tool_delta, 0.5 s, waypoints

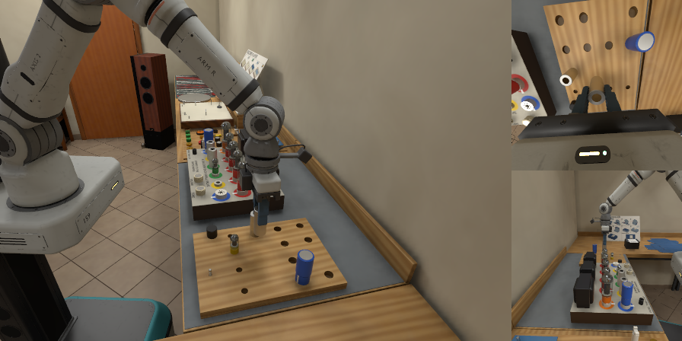R 22 394 515, 0 100 0, 24 0 -97, 27. Base. Camera 532, 1 48 88, 100 -3 0

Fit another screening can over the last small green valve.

R483403430500499500473 B500500500
